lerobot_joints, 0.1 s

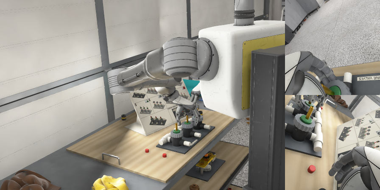R joints 59 50 -71 55 124 -62 -86, 691 -347 75, 0 0 -100, 8 100 0, 63, tips 12 12 134, 25 90 135, 7 91 136, -11 44 71. L joints 68 21 -81 88 100 -54 -56, 512 -110 91, 0 0 -100, 56 83 0, 60, tips 12 -12 134, 25 -89 135, 7 -89 136, -11 -43 71. Torso joints 838. Base. Camera -700 833 741, 83 -47 -30, -52 -85 -7
{"right_j1.pos": 58.9, "right_j2.pos": 49.9, "right_j3.pos": -70.7, "right_j4.pos": 55.3, "right_j5.pos": 124.2, "right_j6.pos": -62.4, "right_j7.pos": -85.8, "right_grip.pos": 60, "right_thumb_x.pos": 12.2, "right_thumb_y.pos": 11.6, "right_thumb_z.pos": 133.9, "right_index_x.pos": 25.4, "right_index_y.pos": 90.4, "right_index_z.pos": 135.3, "right_middle_x.pos": 7.1, "right_middle_y.pos": 90.5, "right_middle_z.pos": 135.8, "right_ring_x.pos": -11.0, "right_ring_y.pos": 43.6, "right_ring_z.pos": 71.4, "left_j1.pos": 67.5, "left_j2.pos": 21.1, "left_j3.pos": -80.7, "left_j4.pos": 88.3, "left_j5.pos": 99.7, "left_j6.pos": -54.5, "left_j7.pos": -55.5, "left_grip.pos": 58, "left_thumb_x.pos": 12.3, "left_thumb_y.pos": -12.5, "left_thumb_z.pos": 134.1, "left_index_x.pos": 25.4, "left_index_y.pos": -88.8, "left_index_z.pos": 135.4, "left_middle_x.pos": 6.9, "left_middle_y.pos": -89.0, "left_middle_z.pos": 135.5, "left_ring_x.pos": -10.8, "left_ring_y.pos": -43.4, "left_ring_z.pos": 71.3, "t1.pos": 837.7, "forward.pos": 0.0, "left.pos": 0.0, "turn_left.pos": 0.0}

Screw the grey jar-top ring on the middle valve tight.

{"right_j1.pos": 58.9, "right_j2.pos": 49.9, "right_j3.pos": -70.7, "right_j4.pos": 55.3, "right_j5.pos": 124.2, "right_j6.pos": -62.4, "right_j7.pos": -85.8, "right_grip.pos": 60, "right_thumb_x.pos": 12.1, "right_thumb_y.pos": 11.9, "right_thumb_z.pos": 133.9, "right_index_x.pos": 25.3, "right_index_y.pos": 90.4, "right_index_z.pos": 135.3, "right_middle_x.pos": 7.1, "right_middle_y.pos": 90.3, "right_middle_z.pos": 135.8, "right_ring_x.pos": -11.0, "right_ring_y.pos": 43.6, "right_ring_z.pos": 71.5, "left_j1.pos": 67.6, "left_j2.pos": 20.9, "left_j3.pos": -80.6, "left_j4.pos": 87.9, "left_j5.pos": 100.1, "left_j6.pos": -54.9, "left_j7.pos": -56.3, "left_grip.pos": 53, "left_thumb_x.pos": 13.3, "left_thumb_y.pos": -16.5, "left_thumb_z.pos": 134.1, "left_index_x.pos": 25.4, "left_index_y.pos": -84.8, "left_index_z.pos": 135.4, "left_middle_x.pos": 6.9, "left_middle_y.pos": -85.0, "left_middle_z.pos": 135.5, "left_ring_x.pos": -10.9, "left_ring_y.pos": -43.2, "left_ring_z.pos": 70.7, "t1.pos": 837.7, "forward.pos": 0.0, "left.pos": 0.1, "turn_left.pos": 0.0}
